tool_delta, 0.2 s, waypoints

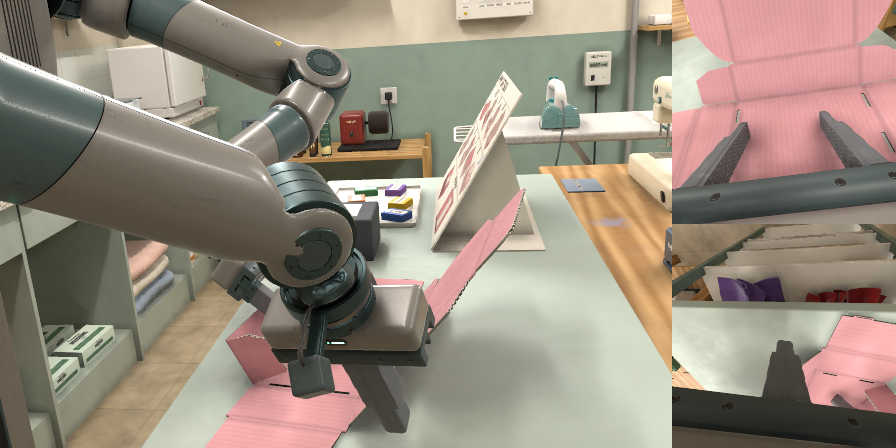R 30 362 569, 27 87 41, -92 11 37, 0. L -23 386 821, 75 62 -25, -31 0 -95, 100. Base. Camera 406, -2 29 96, 100 7 0

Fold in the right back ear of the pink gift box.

R501498504502498501500 L489498507500496500500 B500500500
